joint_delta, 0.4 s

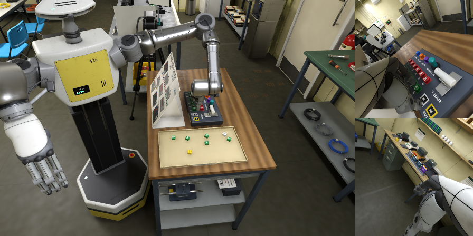R joints 79 66 -37 102 -107 98 -133, 605 -222 423, 0 0 -100, 100 0 0, 104, tips 9 -10 133, 25 112 135, 7 113 135, -11 113 131. L joints 73 94 -98 114 -92 97 -4, 345 496 117, -2 1 -100, 79 -61 -2, 24, tips 14 -23 134, 16 -79 135, 7 -47 78, -11 -43 71. Torso joints 787. Base. Camera 1033 -152 899, -59 43 -69, 57 82 3

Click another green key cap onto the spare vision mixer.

R500501501501501500501500 L522402531452416514364499t500500500i500500500m500500502r500500500 B500500500
